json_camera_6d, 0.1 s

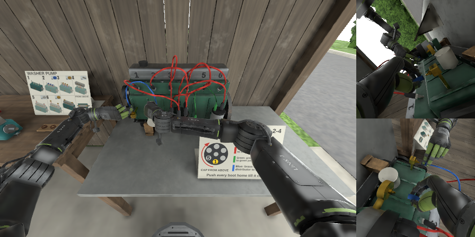R -110 -47 645, 24 -29 93, -96 -21 18, 6, tips 14 35 124, 24 56 125, 6 54 125, -10 43 56, -22 41 51. L -269 -58 652, 58 -51 64, -82 -38 44, 8, tips 15 -34 124, 24 -57 126, 5 -58 125, -10 -42 56, -22 -41 51. Base. Head 0 41. Camera 677, 0 -75 -66
{"right": {"position": [-0.110, -0.047, 0.645], "rotation": [-0.142, 0.936, 0.324, -0.961, -0.208, 0.180], "gripper": 0.006, "thumb": [0.014, 0.035, 0.124], "index": [0.024, 0.056, 0.125], "middle": [0.006, 0.054, 0.125], "ring": [-0.010, 0.043, 0.056], "little": [-0.022, 0.041, 0.051]}, "left": {"position": [-0.269, -0.058, 0.652], "rotation": [-0.015, 0.771, 0.636, -0.817, -0.377, 0.437], "gripper": 0.008, "thumb": [0.015, -0.034, 0.124], "index": [0.024, -0.057, 0.126], "middle": [0.005, -0.058, 0.125], "ring": [-0.010, -0.042, 0.056], "little": [-0.022, -0.041, 0.051]}, "base": [0.000, 0.000, 0.000], "head": [0.000, 0.720]}

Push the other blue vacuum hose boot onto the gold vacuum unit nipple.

{"right": {"position": [-0.109, -0.049, 0.645], "rotation": [-0.141, 0.935, 0.324, -0.962, -0.208, 0.180], "gripper": 0.000, "thumb": [0.018, 0.056, 0.116], "index": [0.021, 0.042, 0.119], "middle": [0.005, 0.046, 0.121], "ring": [-0.011, 0.043, 0.056], "little": [-0.021, 0.041, 0.051]}, "left": {"position": [-0.269, -0.059, 0.652], "rotation": [-0.015, 0.771, 0.636, -0.817, -0.376, 0.437], "gripper": 0.000, "thumb": [0.018, -0.055, 0.116], "index": [0.022, -0.046, 0.122], "middle": [0.005, -0.049, 0.121], "ring": [-0.010, -0.043, 0.056], "little": [-0.021, -0.041, 0.051]}, "base": [0.000, 0.000, 0.000], "head": [0.000, 0.721]}
